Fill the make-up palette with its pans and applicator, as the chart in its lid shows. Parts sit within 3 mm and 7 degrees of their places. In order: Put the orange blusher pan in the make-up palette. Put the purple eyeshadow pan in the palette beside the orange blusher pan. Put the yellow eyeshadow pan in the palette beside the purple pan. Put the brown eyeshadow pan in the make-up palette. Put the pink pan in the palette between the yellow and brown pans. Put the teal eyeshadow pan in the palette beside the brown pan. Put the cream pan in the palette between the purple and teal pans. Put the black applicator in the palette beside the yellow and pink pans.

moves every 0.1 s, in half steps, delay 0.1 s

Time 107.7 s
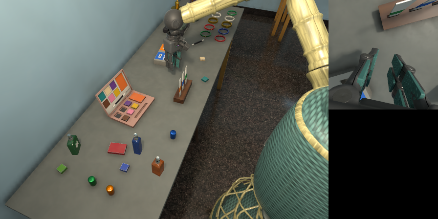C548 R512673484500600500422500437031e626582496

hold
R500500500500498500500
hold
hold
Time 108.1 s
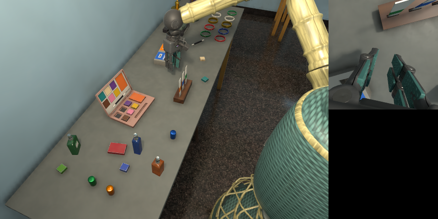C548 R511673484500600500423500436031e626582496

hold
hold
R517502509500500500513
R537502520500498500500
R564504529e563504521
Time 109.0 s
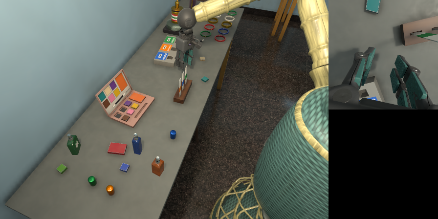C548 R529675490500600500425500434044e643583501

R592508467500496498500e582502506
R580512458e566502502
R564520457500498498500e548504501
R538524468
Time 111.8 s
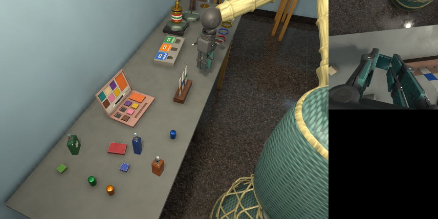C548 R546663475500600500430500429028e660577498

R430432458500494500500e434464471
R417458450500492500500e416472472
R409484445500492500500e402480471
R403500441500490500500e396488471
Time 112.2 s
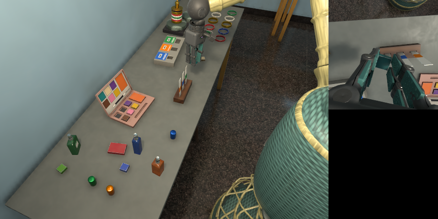C548 R532653466501600500433500425028e649572493

R403502441500490502500e398494469
R403504441500490502500e398498467
R403506441500492502500e400502465
R405516443500492502500e402508465
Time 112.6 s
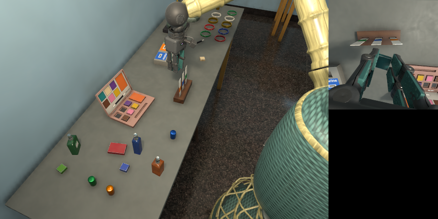C548 R508653452501600500439501421028e620570484

R407528443500492502500e402516465
R407534445500492502500e402522465
R409538445500492502500e404526463
R409540445500490502500e406530459
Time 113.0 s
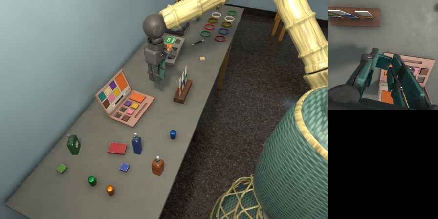C548 R488660440501600500444501417028e599574476

R409538445500490502500e408534457
R409538445500492502500e409538453
R409540447500492502500e413542451
R409540445500492502500e413546447
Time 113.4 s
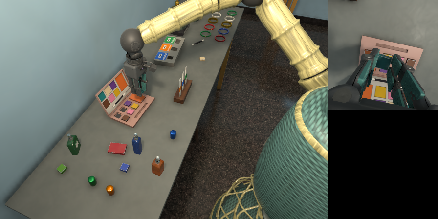C548 R469668428501600500450500413028e578582465

R411540447500492502500e417548446
R421548452500492502500e427550450
R434556461500494502500e438552459
R459552478
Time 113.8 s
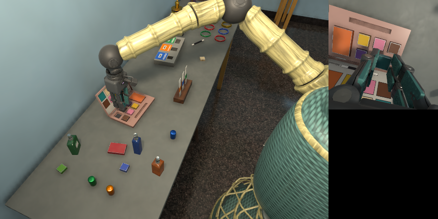C548 R453676418501600500454500411028e565590457

R481540491502498502500
R496520500
R500506502500500502500
R500502502
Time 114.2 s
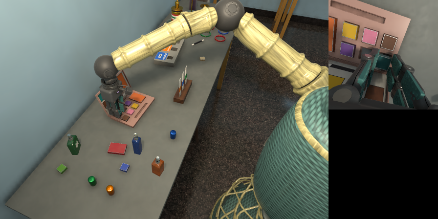C548 R449683416500600500455500411028e559596453

hold
hold
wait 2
R502498502
hold
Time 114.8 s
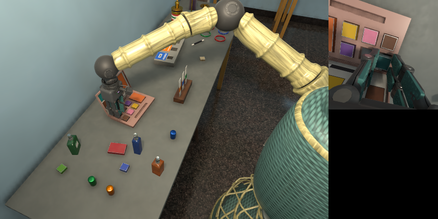C548 R450683416500600500455500411028e560596453

R500498500
hold
hold
R500502500
R500506498500498500500
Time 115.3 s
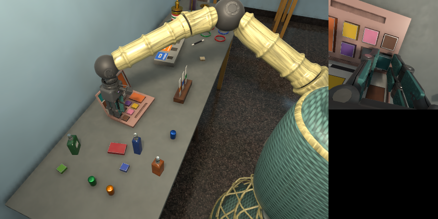C548 R449683416500600500455500411028e560596453

R500510496
R500510498
R500510500
R500510500
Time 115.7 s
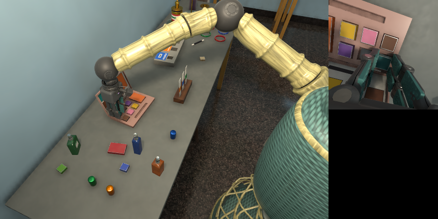C548 R449685416500600500456500410028e559597453

R500510498
R500508498
R500506500
R500502500
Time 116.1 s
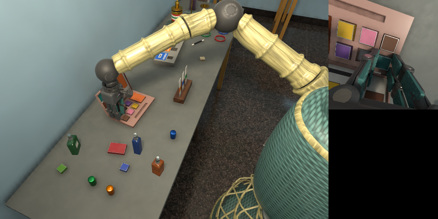C548 R449687416500600500456500410028e559598453

hold
hold
R500502500500500500510
R500502500500500500503
R500490500e502500504
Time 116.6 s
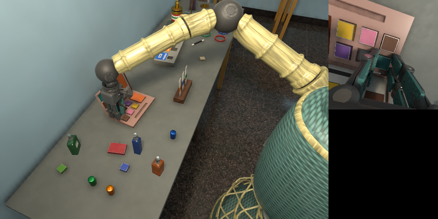C548 R449687416500600500456500410038e559598453

R500468500e506490502
R509450510500498500500e516478507
R525438525500496500500e533466520
R546442546500494500513e550462539
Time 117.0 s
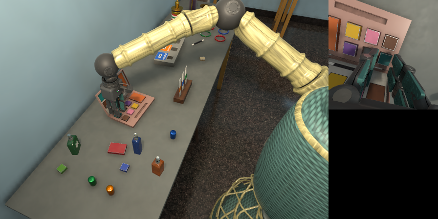C548 R452678418500600500457500410031e562593455

R561462563500492500500e563466557
R570480572500490500500e570474566
R574488576500490498500e572480566
R574486576500490498500e574484564
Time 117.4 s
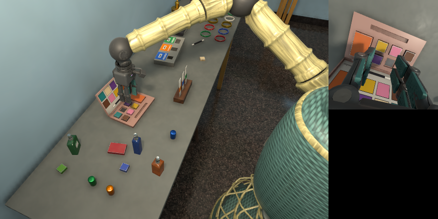C548 R466672433500600500463500407044e577587468

R574486576500490498500e575486560
R574488574500490498500e577490558
R572490574500490498500e577492554
R572488574500490498500e579494552
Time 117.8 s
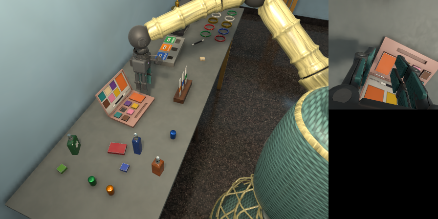C548 R482670449500600500471500404044e594584481

R572488574500490498500e581498550
R574488574500490500500e581500548
R574488576500490500500e583502546
R574486574500490498500e580504542
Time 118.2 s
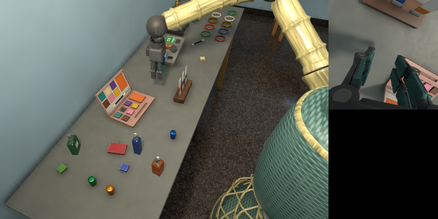C548 R498667465499600500478500402044e612584492

R574488574500490498500e580506538
R572490574500490498500e582508534
R572490574500490498500e582512532
R572498574500490498500e580516532
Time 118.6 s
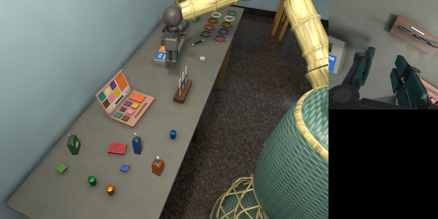C548 R514665482500600500486500401044e630586500

R574508574500490500500e580520530
R574516574500490500500e578526528
R572518574502490498500e575528526
R570516572502490498500e573528522
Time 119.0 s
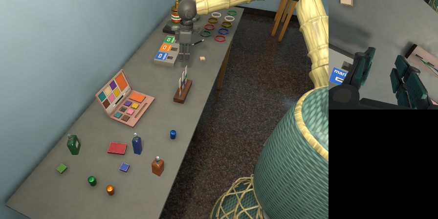C548 R530668498500600500493500400044e648592506

R572518570500490498500e573530520
R572520572500492500500e573532518
R572520574500492500500e573532514
R566526567500490500500e565534513
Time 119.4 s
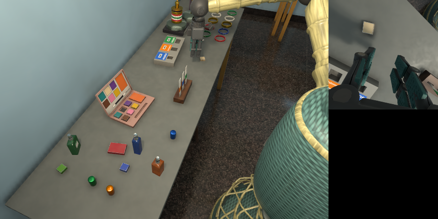C548 R545672514499600500500500400044e664599510

R557534557502492498500e553534511
R540540542502494498500
R521536523
R508524508
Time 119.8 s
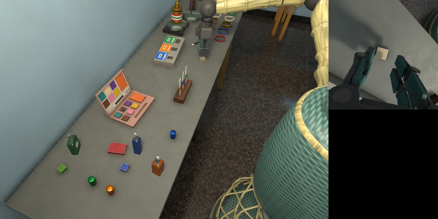C548 R555680523500600500505500400044e673605512

R502510500
R500502498500500500500
hold
hold
hold
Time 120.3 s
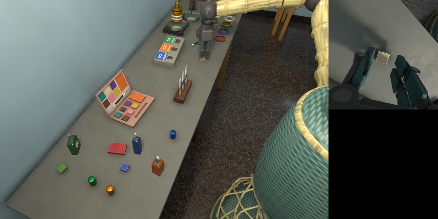C548 R555681523500600500505500400044e673605512

hold
R498498496
hold
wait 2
R500514502
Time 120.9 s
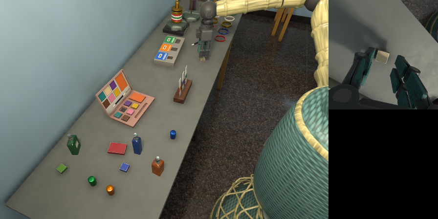C548 R555681523500600500505500400044e673605512

R500530504500498500500
R502536504
R502528500
R500516498
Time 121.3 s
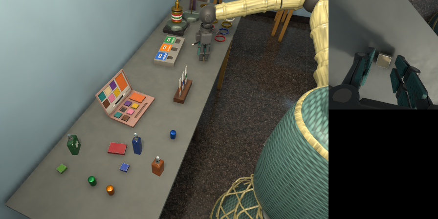C548 R555688524500600500506500400044e672607513

hold
R500502500
R500500500500500500479
hold
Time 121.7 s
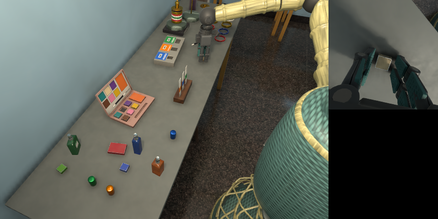C548 R555689524500600500506500400039e672607513

hold
hold
R500496500
R500478500e504500500
R498456496e504492496
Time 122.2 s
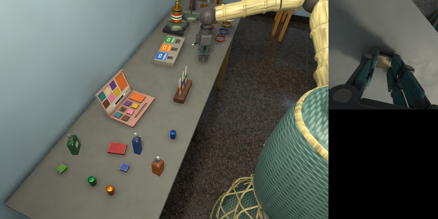C548 R555687524500600500506500400028e672607513

R483438483500502500500e491474490
R466432466500506500500e473462487
R445452445502508498500e449464489
R430480432500510500500e431470490
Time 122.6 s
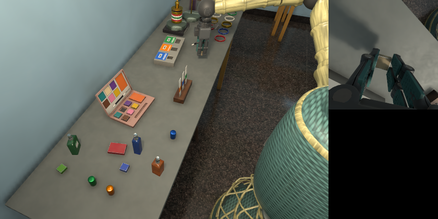C548 R550676519500600500503500400028e670603511

R424496426500510500500e419472488
R424498424500512500500e421472486
R424500424500512502500e419478484
R424500426500510502500e419480482
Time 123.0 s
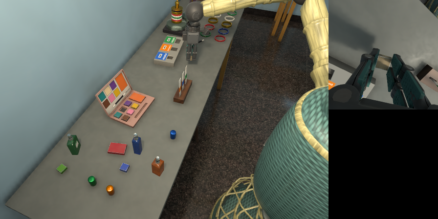C548 R532674501500600501494501400028e649595508

R424500426498510500500e417480478
R422500424500512500500e415482477
R424500424500512502500e416484472
R424500424500512502500e416484468
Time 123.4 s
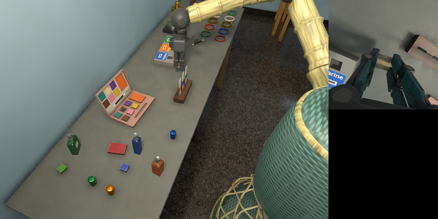C548 R516675485501600500485500401028e631591502

R424500424500512502500e416488466
R424500426500510500500e416490464
R424500426500510500500e418492460
R424500424500510502500e418492456
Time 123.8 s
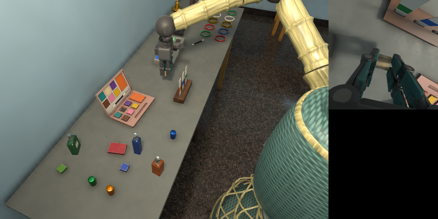C548 R501675471501600500478500402028e617589497

R424500424500512502500e419494454
R424498426500512502500e419498452
R424502426500512502500e421502448
R424502424500510502500e421504446
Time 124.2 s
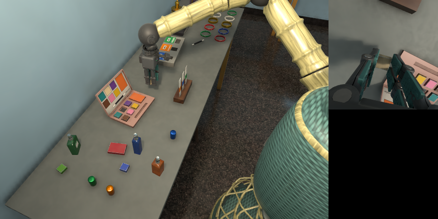C548 R485675455501600500470500405028e599588487

R424502424500510502500e423506444
R424502424500512502500e423508440
R424504426500512502500e427512438
R426506428500510502500e428514436
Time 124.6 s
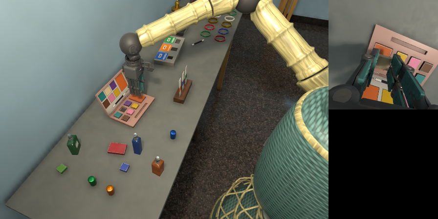C548 R468675439501600500462500408028e581589474

R434518433500508500500e435522441
R445530445500508502500e443526453
R466536466500506502500e465524474
R485530485
